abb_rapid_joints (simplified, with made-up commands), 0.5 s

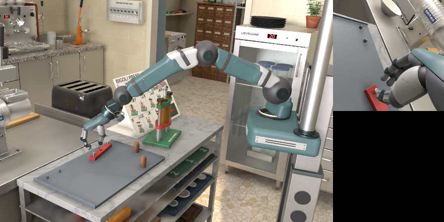R joints -24 60 65 18 0, 725 318 70, 0 0 -100, 91 41 0, 19, tips 15 30 124, 24 64 125, 6 64 125. Torso joints 708. Base. Camera 110 1444 670, 26 -91 -33, -95 -29 6
MoveAbsJ [-24.3,59.6,65.5,18.0,-0.1], v10, fine, tool0;
g_MoveTo 18.7;
Set_thumb [15.1,30.1,124.0];
Set_index [24.1,63.6,125.0];
Set_middle [6.2,63.8,125.1];
Set_torso [708.2];
Set_base [0.0,0.0,0.0];

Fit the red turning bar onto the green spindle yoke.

MoveAbsJ [-24.4,61.9,64.9,16.1,0.0], v40, fine, tool0;
g_MoveTo 19.0;
Set_thumb [15.2,29.8,124.0];
Set_index [24.1,63.7,124.9];
Set_middle [6.3,63.7,124.9];
